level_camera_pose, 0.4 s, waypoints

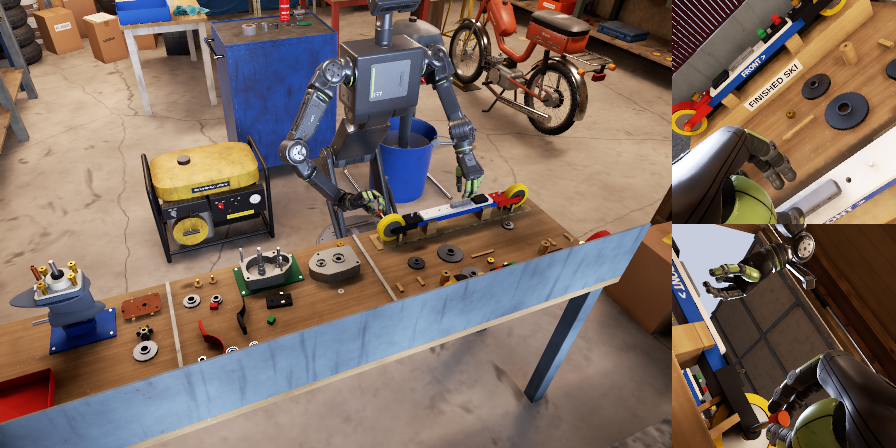R 170 1033 1326, 36 2 -93, 47 -87 16, 8, tips 15 35 124, 24 56 125, 6 60 126, -10 43 56, -22 42 51. L 459 952 1339, 2 100 0, -36 1 93, 24, tips 15 -27 125, 23 -66 125, 6 -66 125, -10 -40 66, -21 -39 60. Base. Camera 1089, 1 64 77, 100 -1 0
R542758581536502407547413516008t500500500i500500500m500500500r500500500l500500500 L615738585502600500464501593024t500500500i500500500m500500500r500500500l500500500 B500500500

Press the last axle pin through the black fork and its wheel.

R543758579536502407547413516000t499519493i498492497m500487494 L615738585502600500464501593025l500500499
